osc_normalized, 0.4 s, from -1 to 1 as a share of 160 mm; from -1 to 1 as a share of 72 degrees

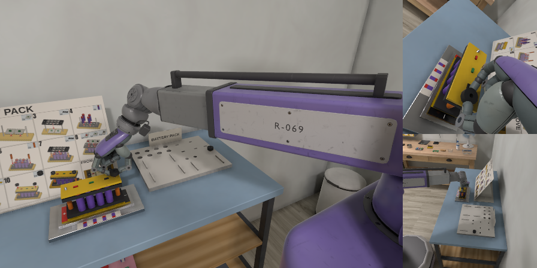R 607 336 924, -2 -5 -100, 17 98 -5, 3, tips 17 30 104, 19 64 105, 7 33 70, -8 29 65, -17 31 57. Base. Camera -9 409 1317, 79 -45 -42, -50 -87 0

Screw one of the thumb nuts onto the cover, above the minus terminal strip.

[-0.014, -0.015, -0.003, -0.001, 0.000, -0.661, 1.00, 0.000, 0.006, 0.000, 0.001, -0.007, 0.000, 0.000, 0.000, 0.000, 0.000, 0.000, 0.000, 0.000, 0.000, 0.000, 0.000, 0.000, 0.000]
